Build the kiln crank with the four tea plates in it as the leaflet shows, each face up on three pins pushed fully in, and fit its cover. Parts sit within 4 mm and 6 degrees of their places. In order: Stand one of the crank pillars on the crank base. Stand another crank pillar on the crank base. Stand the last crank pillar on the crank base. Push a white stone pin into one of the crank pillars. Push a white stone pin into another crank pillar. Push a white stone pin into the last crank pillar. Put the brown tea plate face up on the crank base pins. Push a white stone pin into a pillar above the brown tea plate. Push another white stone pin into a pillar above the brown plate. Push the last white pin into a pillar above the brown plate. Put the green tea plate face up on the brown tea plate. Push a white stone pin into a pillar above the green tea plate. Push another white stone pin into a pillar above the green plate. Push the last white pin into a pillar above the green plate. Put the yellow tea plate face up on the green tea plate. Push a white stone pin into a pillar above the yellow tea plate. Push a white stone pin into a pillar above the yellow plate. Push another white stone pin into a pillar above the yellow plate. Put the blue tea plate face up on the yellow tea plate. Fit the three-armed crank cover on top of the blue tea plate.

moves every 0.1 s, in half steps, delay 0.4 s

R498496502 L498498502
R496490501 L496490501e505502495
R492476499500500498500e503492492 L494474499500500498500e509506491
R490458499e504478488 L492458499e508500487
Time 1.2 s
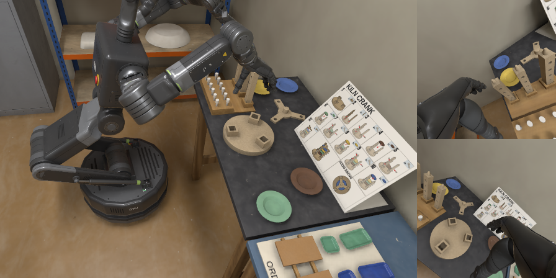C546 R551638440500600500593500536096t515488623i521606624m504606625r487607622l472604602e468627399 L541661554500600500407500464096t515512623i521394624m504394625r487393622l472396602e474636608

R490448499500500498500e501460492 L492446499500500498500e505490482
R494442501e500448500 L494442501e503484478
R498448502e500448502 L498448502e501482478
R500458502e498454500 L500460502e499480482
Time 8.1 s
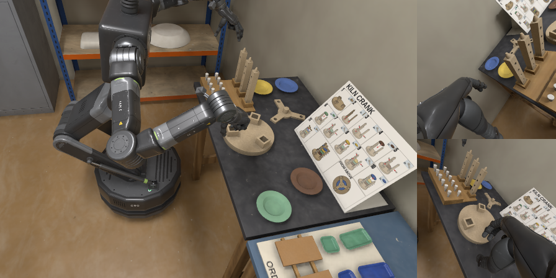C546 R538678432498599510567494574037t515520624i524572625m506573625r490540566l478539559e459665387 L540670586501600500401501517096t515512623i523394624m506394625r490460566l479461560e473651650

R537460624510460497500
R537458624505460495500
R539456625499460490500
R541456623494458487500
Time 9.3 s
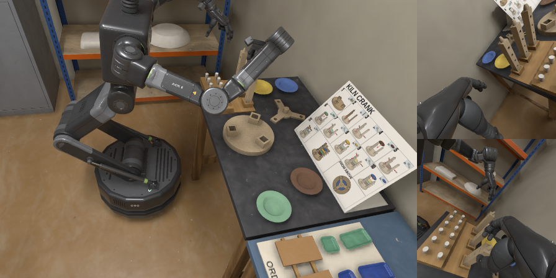C546 R564658508493599508485491598039t515520624i524573625m506574625r490540566l478539559e523656444 L531675592500600500402500520096t515512623i523394624m506394625r490460566l479461560e459649655

R498528498
R496518497
R498508498
R498500498
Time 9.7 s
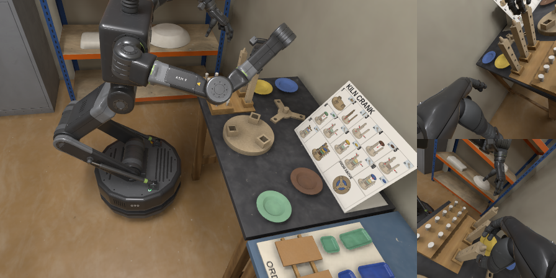C546 R569665513500600500476500597039t515520624i524573625m506574625r490540566l478539559e524654451 L531674592500600500402500520096t515512623i523394624m506394625r490460566l479461560e459649655

hold
hold
R498498498
hold
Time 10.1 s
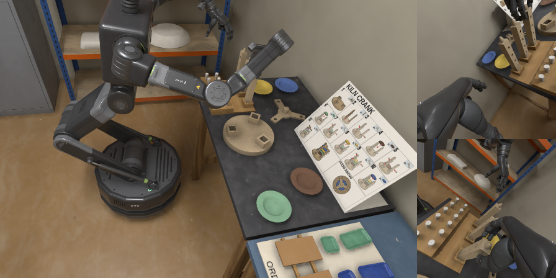C546 R569670513500600500476500597039t515520624i524573625m506574625r490540566l478539559e524657451 L531674592500600500402500520096t515512623i523394624m506394625r490460566l479461560e459649655

hold
R497496495 L497496495
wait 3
R500502498t500504500i500496500m500497500
R501504496t500505500i500495500m500496500
Rt500505500i500495500m500496500
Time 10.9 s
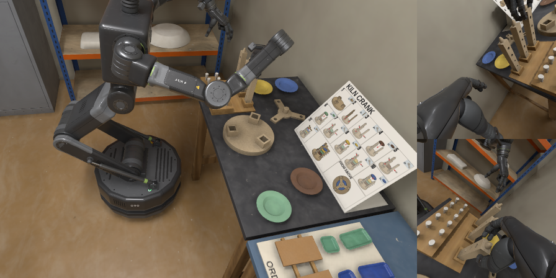C546 R569670513500600500477500597039t515520624i524573625m506574625r490540566l478539559e524657450 L531674592500600500402500520096t515512623i523394624m506394625r490460566l479461560e459649655

Rt500505500i500495500m500496500
Rt500504500i500495500m500496500
Rt500504500i500495500m500496500
Rt500499500i500499500m500496501
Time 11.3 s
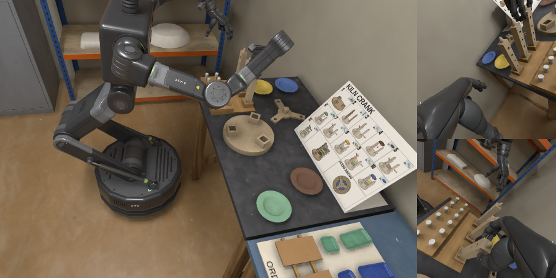C546 R569670513500600500477500597031t515524624i524569625m506571625r490540566l478539559e524657450 L531674592500600500402500520096t515512623i523394624m506394625r490460566l479461560e459649655

Rm500496501
Rt500504499i499497499m500500499
Rt501512497i499494498m500498498r500500498l501501499
Rt501518495i499491498m500495497r500500497l501500497
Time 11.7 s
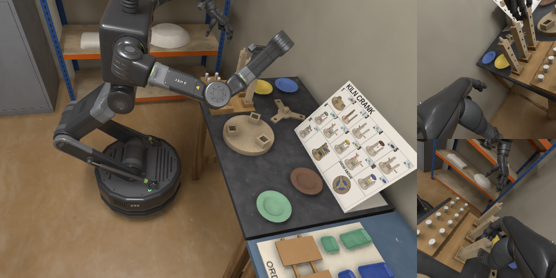C546 R569670513500600500477500597024t515527625i524565626m506566625r490540566l478539559e524657450 L531674592500600500402500520096t515512623i523394624m506394625r490460566l479461560e459649655

Rt501518495i499490497m500493497l501500497
R498490498r500500497l501500497
R498480498r500500497
R498460498t502517495m500493497l500500498
R501448494r500500497l500500498
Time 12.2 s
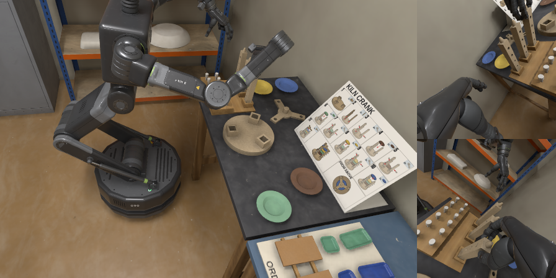C546 R569671513500600500477500597022t515528624i524564625m506565625r490541565l479539558e524657450 L531674592500600500402500520096t515512623i523394624m506394625r490460566l479461560e459649655

R515442482500508498500
R531446464498522498500r499500497l500501498
R548458436494538497500
R557474411493550495500
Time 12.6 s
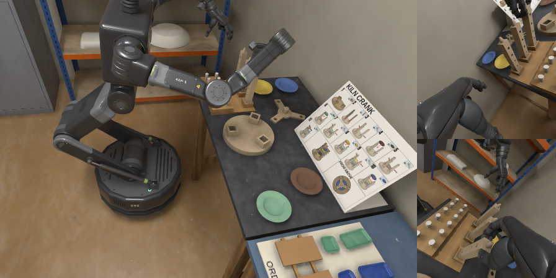C546 R569667512500600500477500597021t515528624i524564625m506565625r491540561l479539555e524655451 L531674592500600500402500520096t515512623i523394624m506394625r490460566l479461560e459649655

R554482391491562495500t503517495r500501499l500501499
R542484379489568494500e479490424
R520484372489570494500e468496411
R498486370489570494500r500501499l500501499
